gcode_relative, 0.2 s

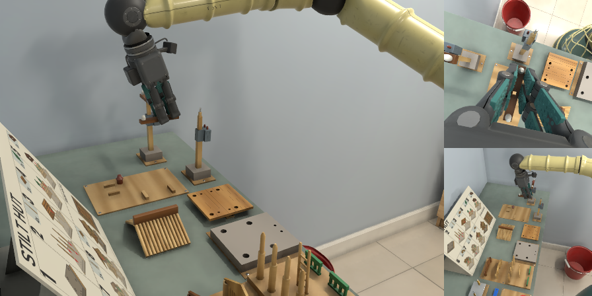R 816 -190 184, -23 -23 -95, -72 69 0, 13. Camera 435 655 519, 25 -87 -42, -96 -29 2

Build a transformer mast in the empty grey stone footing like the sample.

G91 G1 X-8.0 Y-11.0 Z9.1 A0.2 B-0.1 C15.3 S0.0
